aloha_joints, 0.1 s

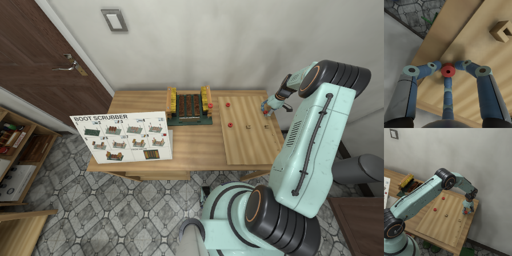R joints 28 58 72 3 45 -128, 537 -294 26, 0 -1 -100, -15 99 -1, 33, tips 0 -24 147, 21 12 147, -22 13 147. Torso joints 308. Base. Head 0 62. Camera 34 210 741, 47 0 -88, 0 -100 0
[0.485, 1.012, 1.254, 0.056, 0.787, -2.240, 0.23, 0.000, -0.024, 0.147, 0.021, 0.012, 0.147, -0.022, 0.013, 0.147, 0.308, 0.000, 0.000, 0.000, 0.001, 1.082]

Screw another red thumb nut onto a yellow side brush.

[0.485, 1.012, 1.254, 0.056, 0.787, -2.240, 0.16, 0.000, -0.018, 0.147, 0.016, 0.009, 0.147, -0.018, 0.011, 0.147, 0.308, 0.000, 0.000, 0.000, 0.001, 1.082]
